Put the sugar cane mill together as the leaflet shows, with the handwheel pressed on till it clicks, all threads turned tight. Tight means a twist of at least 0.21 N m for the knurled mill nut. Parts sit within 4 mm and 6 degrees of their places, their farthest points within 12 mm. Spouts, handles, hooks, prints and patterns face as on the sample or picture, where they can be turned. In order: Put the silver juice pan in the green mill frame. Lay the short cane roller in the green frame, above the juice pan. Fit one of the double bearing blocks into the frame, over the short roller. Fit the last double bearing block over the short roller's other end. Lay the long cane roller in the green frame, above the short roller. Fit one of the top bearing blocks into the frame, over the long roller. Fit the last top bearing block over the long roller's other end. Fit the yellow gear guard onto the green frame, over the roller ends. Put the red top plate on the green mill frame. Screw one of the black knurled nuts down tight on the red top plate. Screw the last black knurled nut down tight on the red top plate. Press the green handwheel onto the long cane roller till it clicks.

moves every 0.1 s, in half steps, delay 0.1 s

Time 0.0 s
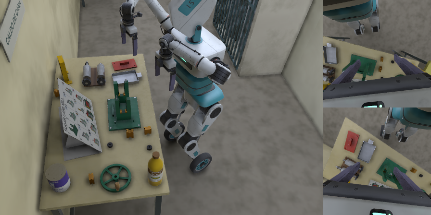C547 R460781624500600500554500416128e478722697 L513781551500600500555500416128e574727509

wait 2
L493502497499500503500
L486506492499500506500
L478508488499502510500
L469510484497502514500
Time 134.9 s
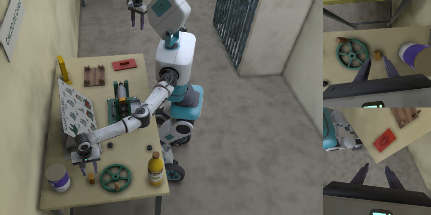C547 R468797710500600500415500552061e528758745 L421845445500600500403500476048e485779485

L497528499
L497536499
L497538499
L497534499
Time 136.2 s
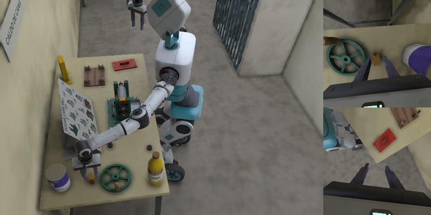C547 R468797710500600500415500552061e528758745 L420857445500600500403500476043e483782485

L500500500500500500495
hold
L500500500500500500495
hold
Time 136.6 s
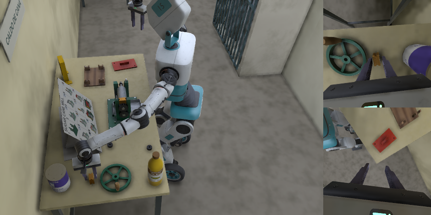C547 R468797710500600500415500552061e528758745 L420857445500600500403500476033e483782485

L500500500500500500495
hold
L500500500500500500495
hold
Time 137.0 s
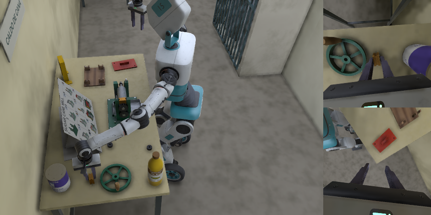C547 R468797710500600500415500552061e528758745 L420857445500600500403500476023e483782485

L500500500500500500495
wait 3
L500490500
L501476502
L501452509498502501500
L504432521498506501500
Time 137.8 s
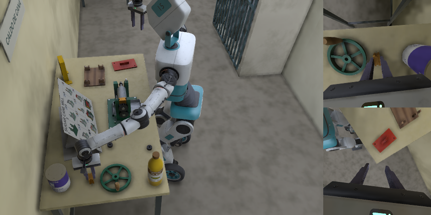C547 R468797709500600500415500552061e528758745 L420855445500600500403500476024e484782485

L508428547500516500500
L514434571502524499500
L516440586502528499500
L519446594502530499500
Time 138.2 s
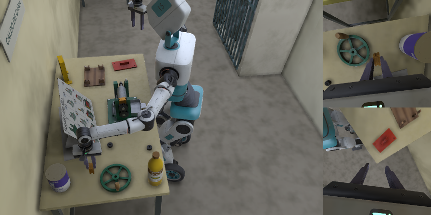C547 R468797709500600500415500552061e528758745 L422841454500600499401500486024e492781482

L518450597502532499500
L518452597502532499500
L519452599502532499500
L519452599502532499500
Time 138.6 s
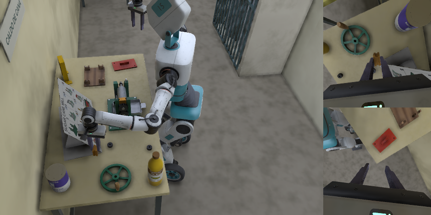C547 R468797709500600500415500552061e528758745 L426830475499600499400500510024e498784480

L518450600502532499500
L517450598503532498500
L518452597503532498500
L517452595502532499500e480468510
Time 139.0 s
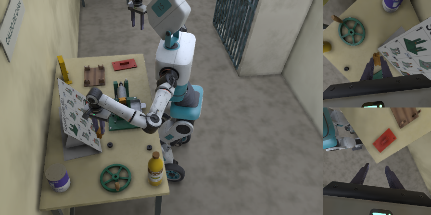C547 R468797709500600500415500552061e528758745 L430819495499600499406500533024e497783480

L518452597502532499500e477456512
L519450599502532499500e476448515
L519452599501532497500
L518452600502532499500
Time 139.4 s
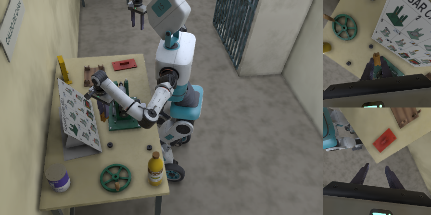C547 R468797710500600500415500553061e528758745 L434809516499600499416500554024e493775482

L519456602502534499500
L520458603502534499500e469436534
L518462604503534498500e470434538
L519466606503534498500
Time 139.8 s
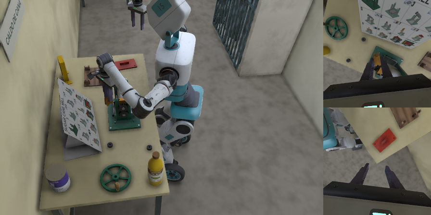C547 R468797709500600500415500552061e528758745 L438799537499600499432500573024e486762488

L520472608502534499500
L520478608502534499500
L520482610502536499500e463448561
L521486612502536496500e464448567
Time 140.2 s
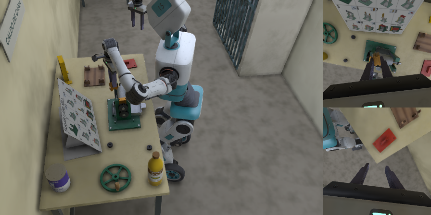C547 R468797710500600500415500552061e528758745 L443793560499600499452500588024e479750498

L520490610502536496500e465454572
L519496606502534499500
L514518579502524499500
L510538546503514498500
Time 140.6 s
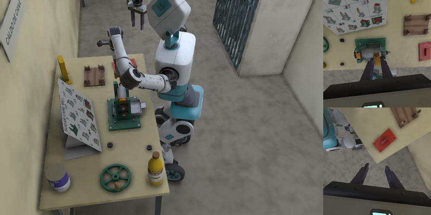C547 R468797710500600500415500552061e528758745 L447791582499600499477501597024e471740514

L503538519
L501526506502502499500
L501516502
L501510502
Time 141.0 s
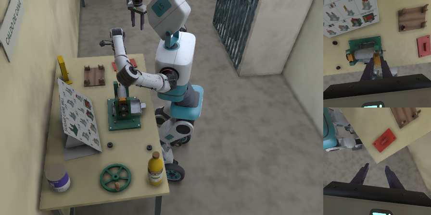C547 R468797709500600500415500552061e528758745 L448799588500600500484500599024e468741516

L499504503
hold
L500498500
hold
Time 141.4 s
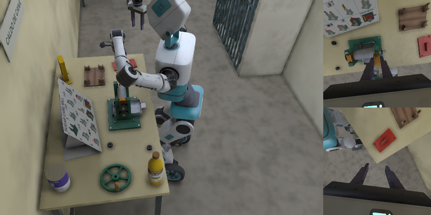C547 R468797710500600500415500552061e528758745 L448800588500600500484500599024e467741516

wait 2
L501506502
L501516502
L501530502
L500538500
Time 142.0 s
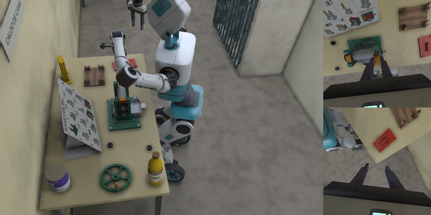C547 R468797710500600500415500552061e528758745 L448803589500600500484500599024e467742516

L500532500
L500520500
L502514499
L500512500
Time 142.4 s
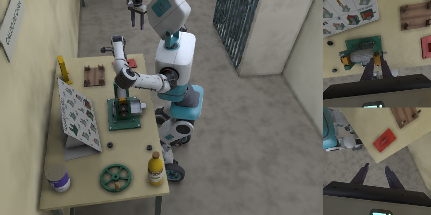C547 R468797710500600500415500552061e528758745 L448810589500600500484500599024e465744516

L500508500e502498499
L500506500e502498499
L501502502e502498499
hold
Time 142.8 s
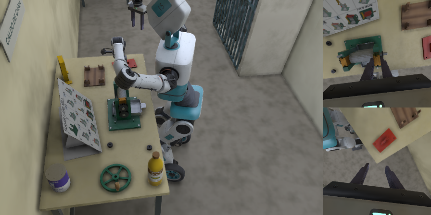C547 R468797710500600500415500552061e528758745 L448812589500600500484500599024e465745515

L500498500
hold
L500500500
L500506500
L500512500
L500522500
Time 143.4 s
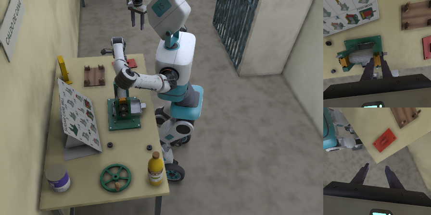C547 R468797710500600500415500552061e528758745 L448813589500600500484500599024e465745516

L501530502
L500528500
L502520499
L500512500
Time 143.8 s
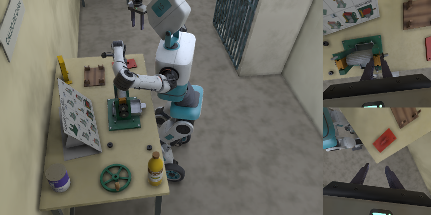C547 R468797710500600500415500552061e528758745 L448819589500600500484500599024e463747515

L500506500
L500502500
hold
hold
L500502500500500500510
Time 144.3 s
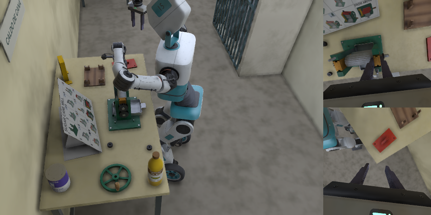C547 R468797710500600500415500552061e528758745 L448821589500600500484500599024e463748515

L500502500500500500509
hold
hold
hold
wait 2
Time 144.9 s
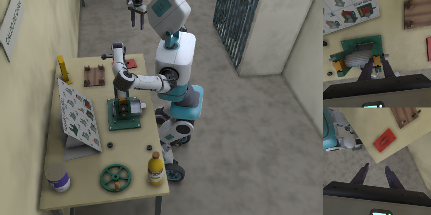C547 R468797710500600500415500552061e528758745 L448821589500600500484500599033e463748515

hold
L500490500
L500478500
L500458500
L500442500
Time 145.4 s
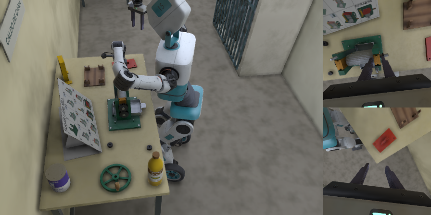C547 R468797710500600500415500552061e528758745 L448818589500600500484500599033e463747515

L501434502e517474504
L503436501
L500452500
L500472500
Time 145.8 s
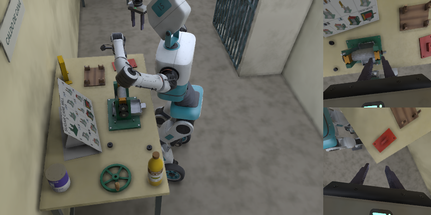C547 R468797710500600500415500552061e528758745 L448804589500600500484500599033e467742516

L500488500
hold
hold
hold
B496500500
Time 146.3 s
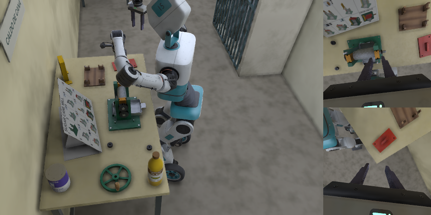C547 R468797710500600500415500552061e528758745 L448802589500600500484500599033e467741516

B484500500
B472500500
B468500500
B477500500
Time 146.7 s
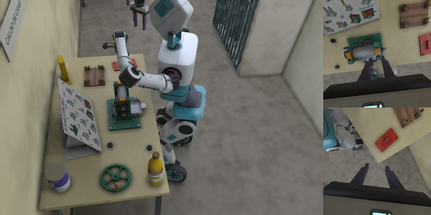C547 R474797708500600500415500553061e534758744 L454802588501600500484500599033e473741515

B491500498
B500500493
B502500484
B501500475
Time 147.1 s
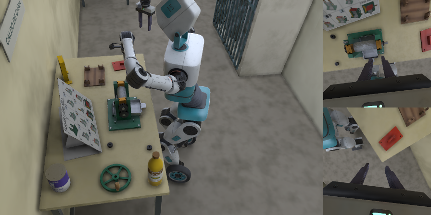C547 R481797708500600500415500553061e542758743 L460802587500600500484500599033e479741515

L501498502500502500500 B500500465
R501500502 B500500457
B500500449
B500500442
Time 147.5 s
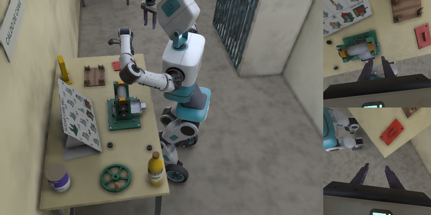C547 R491797715500600500421500562061e555758743 L458802597500600500495500600033e469741523

B500500435
B500500430
B500500426
R503500501 B500500423
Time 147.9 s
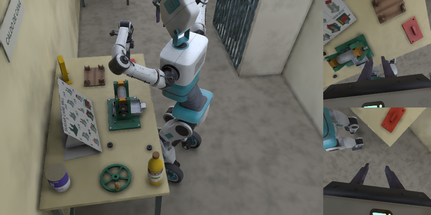C547 R512797725500600500435500576061e581758740 L457802616500600500515500599033e454741541

L501500502 B500500421
B500500420
B500500420
B500500422
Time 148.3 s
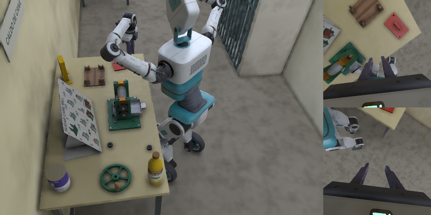C547 R542797731499600500455500589061e612758730 L462802638500600500538500592033e440741567

B500500424
B500500427
B500500432
L499500498 B500500438
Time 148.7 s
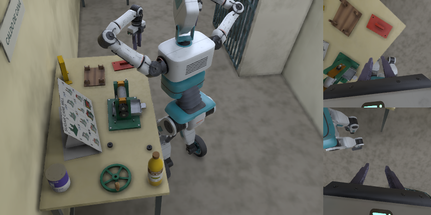C547 R570797730499600500477500597061e638758713 L471802659500600500559500581033e433741594

R497500499 B500500445
B500500452
B500500460
B500500468
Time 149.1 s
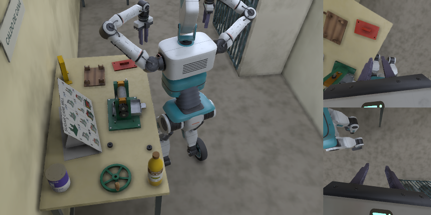C547 R591797726499600500494500600061e654758696 L481802672500600500572500570033e432741615

B500500477
R498500501 L499500498 B500500487
hold
hold
